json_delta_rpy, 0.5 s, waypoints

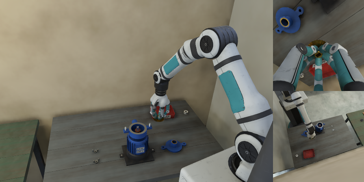R 614 21 142, 0 1 -100, 98 -21 0, 13, tips 0 -14 146, 14 -4 146, 9 11 147, -9 12 147, -15 -5 147. Base. Camera -203 558 890, 77 -37 -52, -43 -90 1

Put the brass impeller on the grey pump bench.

{"arm": {"position": {"x": 9.6, "y": -21.6, "z": -110.0}, "rotation": {"roll": -0.3, "pitch": -0.3, "yaw": 0.0}, "grip": 0.06, "thumb": {"thumb_x": 0.0, "thumb_y": 20.1, "thumb_z": -13.0}, "index": {"index_x": -27.0, "index_y": 7.0, "index_z": -20.0}, "middle": {"middle_x": -20.0, "middle_y": -23.0, "middle_z": -22.0}, "ring": {"ring_x": 17.9, "ring_y": -24.0, "ring_z": -21.0}, "little": {"little_x": 29.0, "little_y": 10.0, "little_z": -22.0}}, "base": {"forward": 0.0, "left": 0.1, "turn_left": 0.0}}
